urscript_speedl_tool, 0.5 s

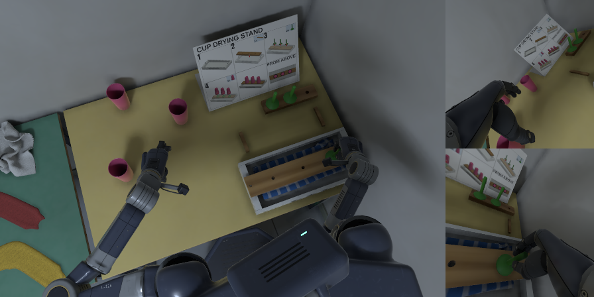R 424 1241 385, 0 100 5, 12 -5 99, 7, tips 15 35 124, 24 57 126, 6 57 126, -10 43 56, -22 42 51. L -191 1100 303, 1 99 15, -5 15 -99, 88, tips 15 4 124, 23 -98 125, 6 -98 125, -10 -40 66, -21 -39 59. Base. Camera 2173, 0 95 31, 100 0 0

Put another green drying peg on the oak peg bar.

speedl(in_tool([0.002, 0.006, -0.075, 0.00, 0.00, 0.00]), a=5) # right
rq_move(175) # right
set_thumb([0.000, -0.022, 0.000]) # right
set_index([0.000, 0.026, 0.000]) # right
set_middle([0.000, 0.026, 0.000]) # right
set_ring([0.000, -0.007, 0.010]) # right
set_little([-0.001, -0.002, 0.006]) # right
speedl(in_tool([0.000, 0.000, 0.000, 0.00, 0.00, 0.00]), a=5) # left
rq_move(22) # left
set_thumb([0.000, 0.000, 0.000]) # left
set_index([0.000, 0.000, 0.000]) # left
set_middle([0.000, 0.000, 0.000]) # left
set_ring([0.000, 0.000, 0.000]) # left
set_little([0.000, 0.000, 0.000]) # left
set_base([0.000, 0.000, 0.000])
